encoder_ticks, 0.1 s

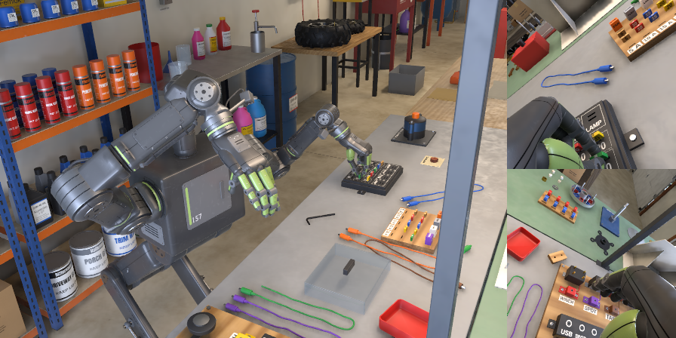R joints 136 38 -84 96 -81 101 -120, 419 -142 1185, 0 0 -100, 100 0 0, 96, tips 15 -12 123, 21 106 124, 4 106 125, -13 107 122, -28 104 102. L joints -36 47 84 125 73 -97 4, 231 546 910, 8 3 -100, -95 -30 -9, 0, tips 15 -40 124, 16 -55 125, 7 -45 63, -10 -42 56, -22 -42 51. Torso joints 288. Base. Camera 1055 -758 1676, -64 63 -44, 72 69 -5
3597,2475,1092,3144,1122,3193,682,96,15,-12,123,21,106,124,4,106,125,-13,107,122,-28,104,102,1640,2578,3000,3476,2876,949,2088,0,15,-40,124,16,-55,125,7,-45,63,-10,-42,56,-22,-42,51,288,0,0,2048

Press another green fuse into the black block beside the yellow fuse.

3597,2475,1092,3144,1122,3193,682,96,15,-12,123,21,106,124,4,106,125,-13,107,122,-28,104,102,1631,2589,2993,3461,2880,933,2093,0,20,-72,107,22,-24,107,7,-45,63,-10,-42,57,-22,-41,51,288,0,0,2048
